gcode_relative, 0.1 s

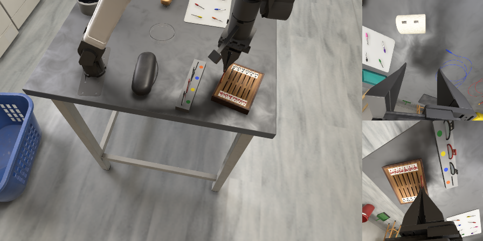R 452 -355 87, -2 0 -100, -91 41 1, 0. L 400 291 111, -1 -7 -100, -3 100 -7, 75. Camera 320 -828 620, 2 49 -87, 100 1 3

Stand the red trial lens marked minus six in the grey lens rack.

T1 G91 G1 X-12.2 Y15.8 Z4.2 A0.0 B-0.5 C1.6 S0.0
